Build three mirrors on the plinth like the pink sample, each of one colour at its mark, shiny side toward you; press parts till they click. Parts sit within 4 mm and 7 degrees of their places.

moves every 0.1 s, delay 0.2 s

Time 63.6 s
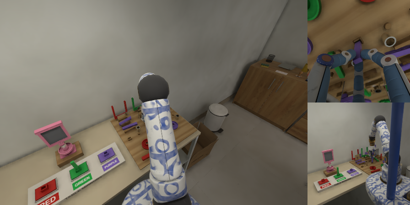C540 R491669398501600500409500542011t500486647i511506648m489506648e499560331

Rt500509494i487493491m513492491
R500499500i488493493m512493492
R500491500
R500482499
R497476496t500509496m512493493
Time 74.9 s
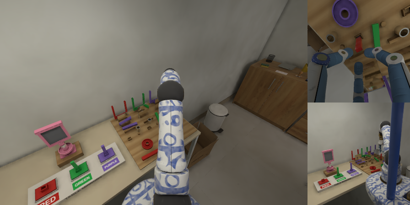C540 R522659420500600500409500542025t500479647i517510647m482510646e515572342

R499517500
R500518500
R500515500
R500511500
R500508500
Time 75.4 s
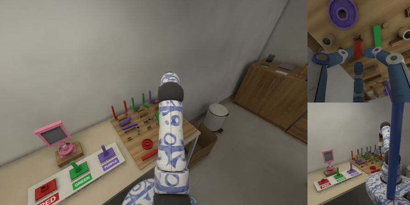C540 R522665420500600500409500542025t500479647i517510647m482510646e515575344

R500504500
R500501500
Rt500504500i498499500m502499500
Rt500506500i496497500m504498500
Rt500506500
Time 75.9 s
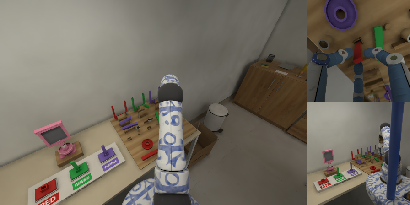C540 R522669420500600500409500542025t500479647i517510647m482510646e515576345

Rt500506500i496497500m504498500
Rt500506500i496498500m504498500
Rt500506500i495498500m504498500
Rt500501500i498499500m501500500
Rt500504497i495497497m506496497
